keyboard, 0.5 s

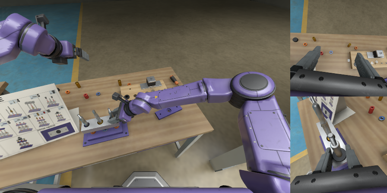R -165 496 280, -76 65 5, 7 -1 100, 37. L -311 264 446, -5 71 71, 100 0 7, 94. Base. Head 0 50. Camera 635, 0 77 64, 100 0 0

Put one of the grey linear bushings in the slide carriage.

R> z13 L> d1 f1
